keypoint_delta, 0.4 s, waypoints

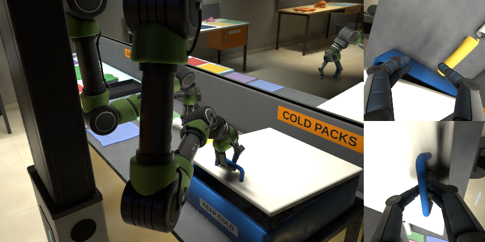R 139 599 919, 19 97 14, -79 24 -56, 0, tips 0 -5 143, 12 -1 144, -12 -2 145. L 19 592 1252, 0 100 0, 45 0 89, 55, tips 0 37 145, 12 -36 146, -12 -35 146. Base. Camera 1644, -2 42 91, 100 4 0

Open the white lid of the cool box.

R502460502510497505510499505t500520488i500487492m500485492 L499500499503499505499499497t500500500i500500500m500500500 B500500500
